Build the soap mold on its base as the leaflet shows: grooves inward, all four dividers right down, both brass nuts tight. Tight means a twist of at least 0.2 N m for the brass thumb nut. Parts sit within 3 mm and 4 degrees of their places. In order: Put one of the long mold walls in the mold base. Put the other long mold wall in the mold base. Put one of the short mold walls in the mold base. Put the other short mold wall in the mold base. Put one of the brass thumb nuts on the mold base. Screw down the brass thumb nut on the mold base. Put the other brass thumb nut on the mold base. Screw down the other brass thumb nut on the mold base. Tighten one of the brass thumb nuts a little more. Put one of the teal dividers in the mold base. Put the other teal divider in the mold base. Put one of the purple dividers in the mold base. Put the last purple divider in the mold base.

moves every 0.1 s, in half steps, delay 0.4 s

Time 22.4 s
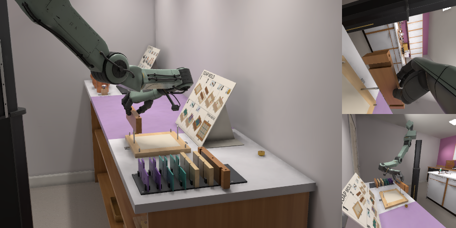C513 R462595680465570563406476475015t519539648i531573650m507572649r486551567e452540596

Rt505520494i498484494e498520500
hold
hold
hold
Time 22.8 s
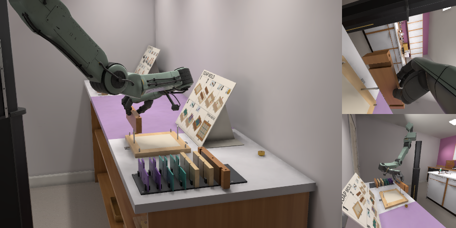C513 R462595680466570563406476475015t519539648i531573650m507572649r486551567e450549595

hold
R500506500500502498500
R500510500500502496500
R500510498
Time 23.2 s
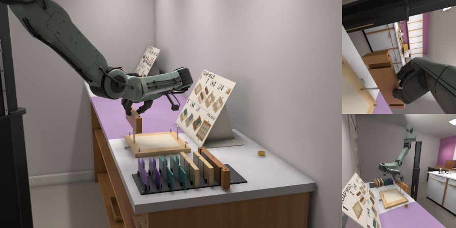C513 R462595680465570563406476475015t520539648i532573650m507572649r486551567e450551595

R500506500
R500508500
R500510500
R500518498
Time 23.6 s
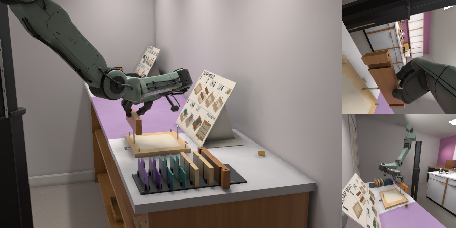C513 R462596680467570563406478476015t520539648i532573650m508572649r486551567e450552595

R500526498
R500530498
R500530500
R500528500
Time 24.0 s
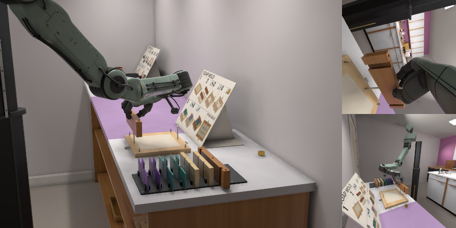C513 R462599680467570563406478476015t520539648i532573650m508572649r486551567e450551595

R500524498
R500514498
R500506500
R500502500
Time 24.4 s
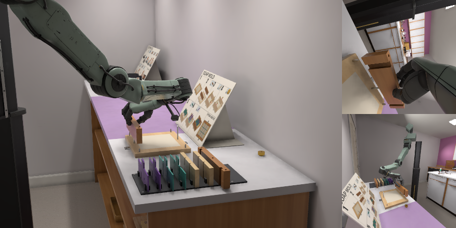C513 R462606680467570563406478475015t520539648i532573650m508572649r486551567e451550596

hold
hold
hold
hold
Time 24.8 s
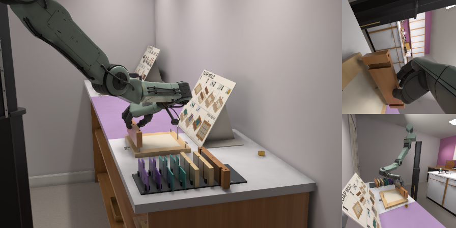C513 R462609680467570563406478476015t520539648i532573650m508572649r486551567e452549597

hold
R500500500500500498500
R500504500t504520493i496483493m500496498
R500506498
R500508498
R500508500
R500510500
R500510498
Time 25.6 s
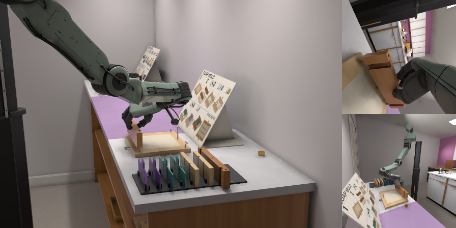C513 R462609680468571563405479476015t520539648i531573650m508572649r486551567e451549597

R500510498
R500508500
R500508500
R500506500
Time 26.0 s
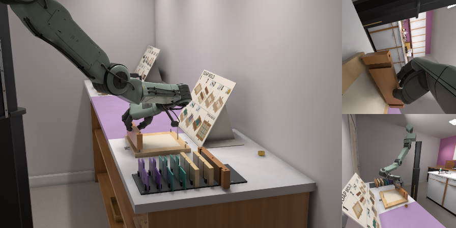C513 R462611680468571563405479476015t520539648i530573650m508572649r486551567e452548597

hold
hold
Rt502513496i498489496m500498499
R500500500t501503499i500497499m500499500
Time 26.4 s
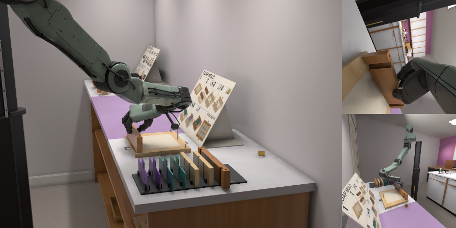C513 R462614680468571563405479476015t520539648i530573650m508572649r486551567e453547598

Rt500499500i500501500m500501500
R500498500
Rt500499500m500501500
R500496500i500500499m500502500
R500482500t500496500i500503500m500504500
R502464498500502500500t501493500i500507500m500507501r500498504
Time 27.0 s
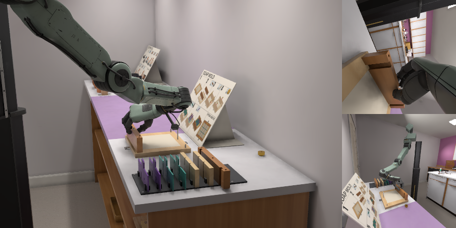C513 R462614680468571563405479476017t519537648i531575650m507573649r486551567e453547598

R511448489496510506500i500507500r500499506
R521444480491518515500t500499500i500501500m500502501r500499506
R528454476486526521500t500499500i500501500m501502500r500499507
R532468473484534527500r500499506
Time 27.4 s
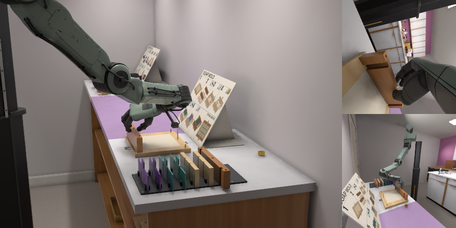C513 R462612680468571563405479476021t519536648i531576650m508575649r486551567e452548598

R534478473484538529500r500499505
R534482471482538529500m500501500
R534486469482538527500
R536488471484538527500
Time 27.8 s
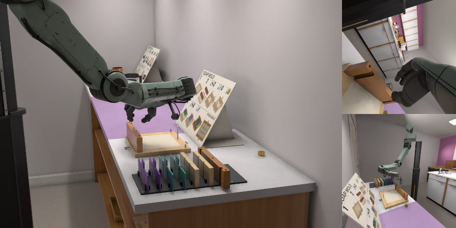C513 R467601676470573562406467494031t520531648i531581650m508581650r487549576e451553591

R538490471484538527500
R538492469484540527500
R536494469486540525500
R536494469486540525500
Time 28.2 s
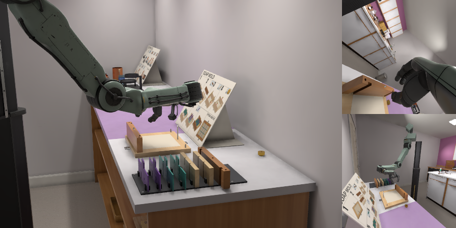C513 R475597670472575560418449526033t520530648i531582650m508582650r487548580e450558582

R536496469484540525500
R536498469484540525500
R538498471486542525500
R538498469486542525500
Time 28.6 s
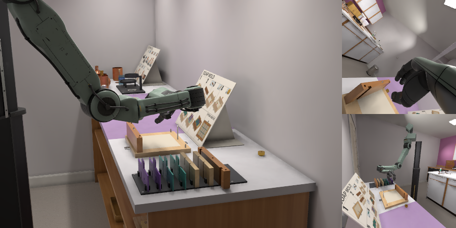C513 R483595663475577559442439554033t520530648i531582650m508582650r487548580e446564573

R536500469486542525500
R538502469486542525500
R538502469486542523500
R538502469486544523500
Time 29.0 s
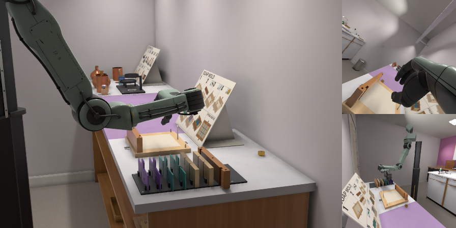C513 R492595656477579557475439575033t520530648i531582650m508582650r487548580e441568566

R538506469486544525500
R538506469488544525500
R538508469488544523500
R538508469486544523500
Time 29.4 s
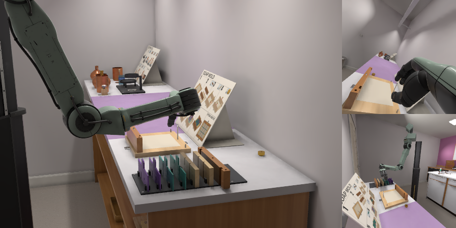C513 R499595650479581555508445583033t520530648i531582650m508582650r487548580e435572560

R538510469486546523500
R538512471486546523500
R536514471486546523500
R536516471486546523500
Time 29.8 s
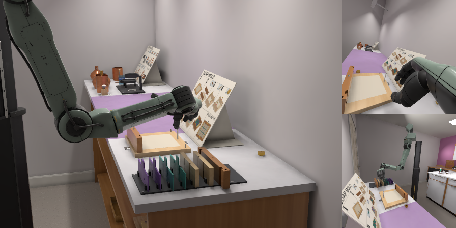C513 R509596642482582554550461577033t520530648i531582650m508582650r487548580e429574556

R536520471486544523500
R536522473488542521500
R532528475489538517500
R528534478491530513500
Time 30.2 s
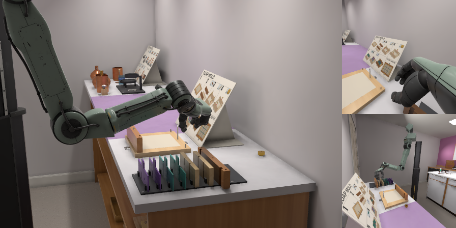C513 R518599635484584551580480557033t520530648i531582650m508582650r487548580e426575555

R519532484494516506500
R509526491496506502500
R504516496
hold
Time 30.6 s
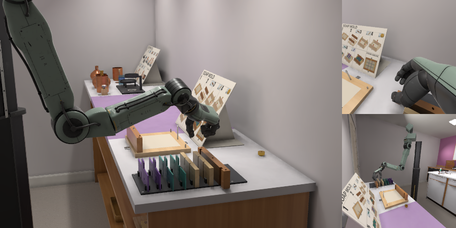C513 R525605629486586549595497531033t520530648i531582650m508582650r487548580e427575556

hold
hold
hold
R500512500
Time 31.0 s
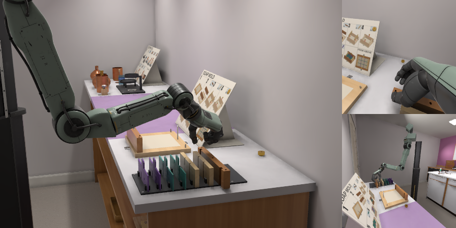C513 R528609627487587548597500526033t520530648i531582650m508582650r487548580e428574556

R500524500
R498532500
R498534500
R500530500
R500522500t500501500i500498500m500498500
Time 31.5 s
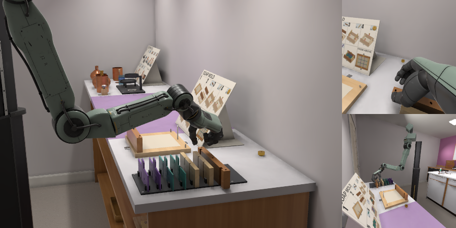C513 R527611627487587548597500526033t520530648i531582650m508582650r487548580e428574556

R500514500t500504500i500495500m500495500
R500506500
Rt500504500i500495500m500495500
Rt500503500i500495500m500495500
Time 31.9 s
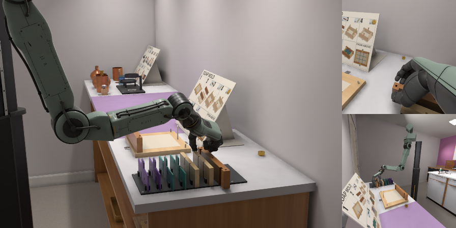C513 R527617628487587548596500526033t520530648i531582650m508582650r487548580e427575556

Rt500503500i500495500m500495500
Rt500503500i500495500m500495500
Ri500498499m500498499
Rt501512497i499495498m499495497r500500498
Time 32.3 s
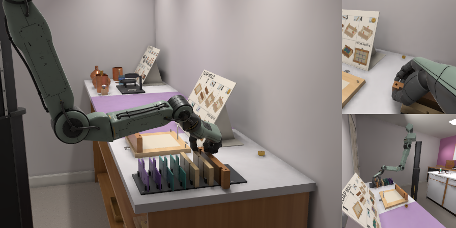C513 R527619628487587548597500526023t520535648i531576650m508576650r487548580e427575556

Rt502520494i498492497m499492496r500500496
R508500501t502522493i498490497m499490496
R516500503t502522493i499489497m500489496r500500496
R518500505i499488496r500500497
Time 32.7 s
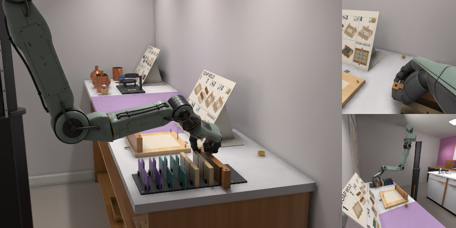C513 R527619627487587548597500526019t520535649i531573650m508573650r487548580e427575556

R514500505r500500497
R508500503i498489496r500501497
hold
Rr500501497
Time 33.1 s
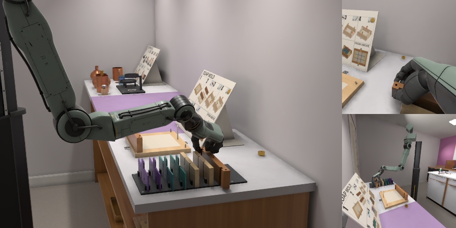C513 R529619628487587548597500526016t521537648i531573650m508572650r487549575e429574557

hold
Rr500501497
hold
hold
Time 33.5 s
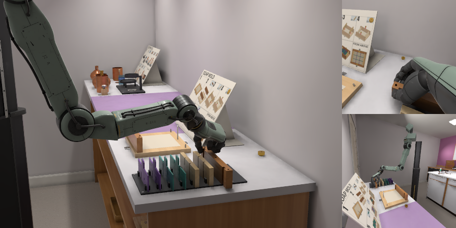C513 R531619629487587548597500526016t521537648i531572650m509572650r487550571e430573557

R500498500t500512497i499495498m499495498
R500496500t501500500i500499500m500499500r500500501
Rt500499500i500501500m500501500
hold
Rt500500499i500501500m500501500
R500496498i500501500m500501500
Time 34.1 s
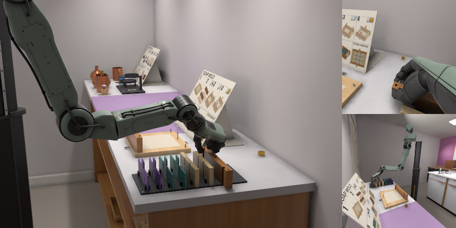C513 R531619629487587548597500526017t520536649i531572650m509572650r487551568e430573557

R500484498t500496500i500505500m500505500r500499501
R502468496t499493500i500508500m500509500r500498505
R504458480t499494500r500499507
R509456457500502500500t499500500i500502500m500502500r500499507
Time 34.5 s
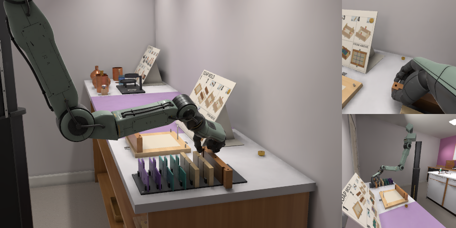C513 R531619629487587548597500526021t521534648i531574650m509574650r487551569e430573557

R516466428500502502500r500500506
R521478410
R519492412r500500502
R516502428500502500500
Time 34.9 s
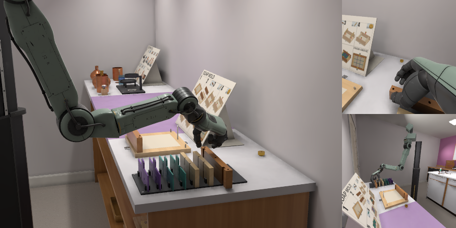C513 R532611625487587548597500526035t520528648i531582650m509582650r487549575e431573557

R510508453
R506510471
R503506486
R502502496
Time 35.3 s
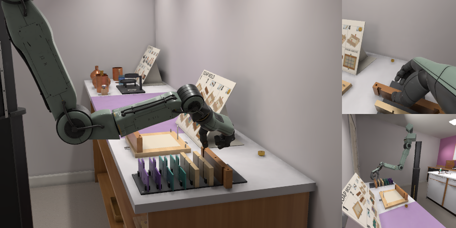C513 R536607607487586549597500525031t519531648i531581650m509581650r487549579e431574552

hold
R500500500
hold
hold
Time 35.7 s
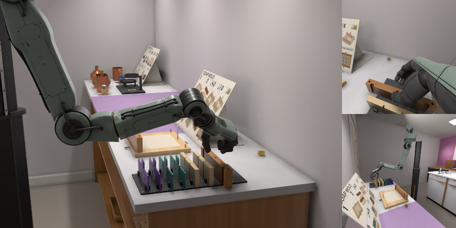C513 R537609602488586549597500524031t519531648i531581650m509581650r487549579e431574550

R500512500
R500524500
R498526500
R500520500
R500518500
R500518500
R504516502
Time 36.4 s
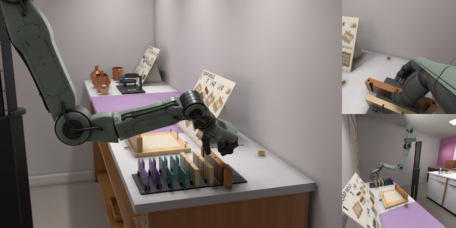C513 R537612602488587548597500524031t519531648i531581650m509581650r487549579e431574550

R508512501
R506510502
R502508500t500501500i500499500m500498500
R500506500t500504500i500495500m500495500
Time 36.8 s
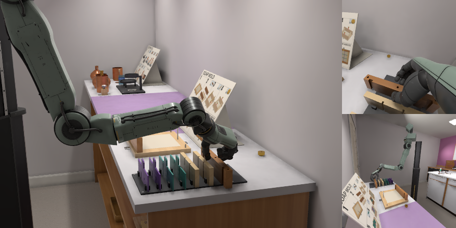C513 R537616602488587548597500524031t519531648i531581650m509581650r487549579e431574550

R498504498m500495500
R496502498t500501500i500495500m500495500
Rt500498500i500495500m500495500
R498500500i500495500m500495500
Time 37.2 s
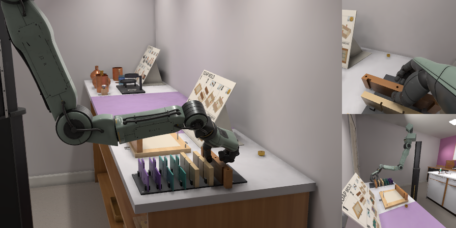C513 R538618602488587548597500524031t519531648i531580650m509580650r487549579e432574550

Ri500495500m500499500
Ri500495500
Ri500497500
Rt501509498i499497498m499495498r500500499
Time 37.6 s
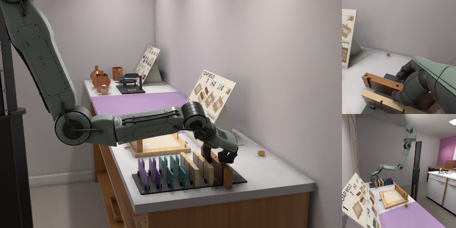C513 R538619602488587549597500524022t520533648i531574650m509574650r487549579e431574550

Rt502518496i498493497m499490496r500500496
Rt502524493i498490496m499488495
Rt502522494i498489496r500500496
Ri498488496r500500497
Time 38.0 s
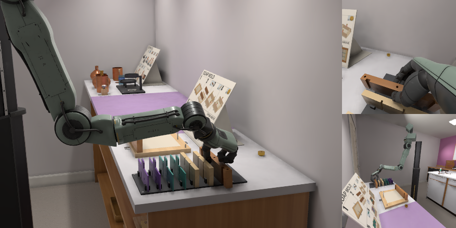C513 R538619602488587548597500524021t519531649i531570650m509573650r487549579e431574550

Rr500500497
Rr500501497
R500496500
R500478500r500501497
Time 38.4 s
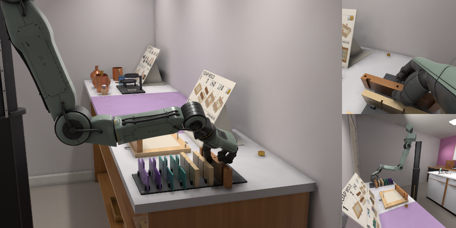C513 R538619602488587548597500524017t520534648i531570650m508570649r487549576e431574550

R498458504
R494444523i498489496r500501497
R484440547
R474444578
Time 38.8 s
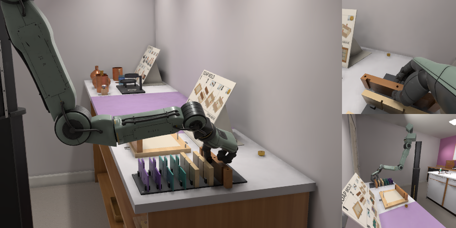C513 R538619602488587548597500524017t519534648i531569650m508570649r487549571e431574550

R468452601
R463460613
R461464615
R461470615
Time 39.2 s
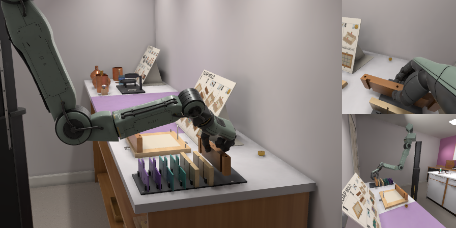C513 R537610605488587548597500524017t519534648i530569650m508570649r487550568e431574552

R463474615
R461476615502498500500
R461478615
R461482617
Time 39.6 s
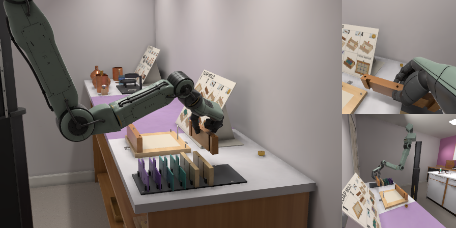C513 R528599631488587548597500524017t519534648i530569650m508570649r487551568e430573559

R461488617
R463494613
R464500607t501522494r500501499
R469508587
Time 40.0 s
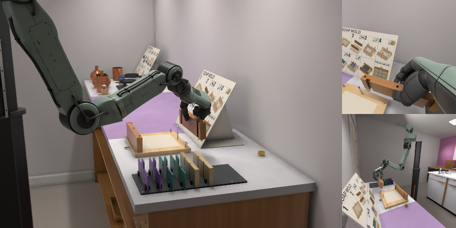C513 R520594657488587548597500525017t519534648i530569650m508570649r487551568e432571569

R477512566
R487516537
R493514517
R498510502
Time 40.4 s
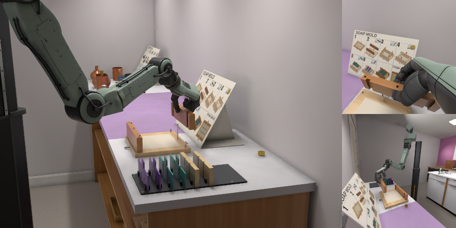C513 R511593682487587548597500525016t519534648i530569650m508570649r487551568e434566582

R502502500
hold
hold
hold
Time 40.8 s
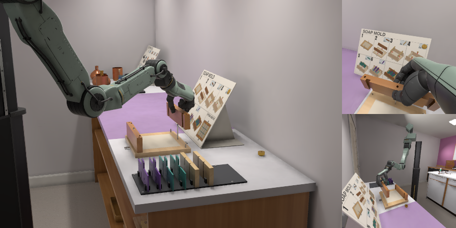C513 R507597693487587548597500525016t519534648i530569650m508570650r487552567e434564587

hold
hold
hold
R498500498498504504500
R498502498496508506500
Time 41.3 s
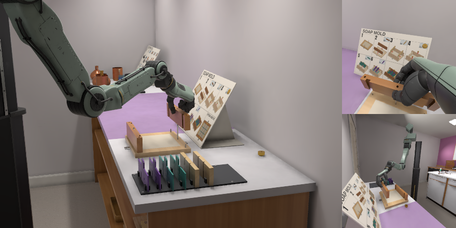C513 R508597693488586549597500525016t519534648i530569650m508570650r487552567e434564587

R500504500
R500504500
R500506500
R500510498
R498518498
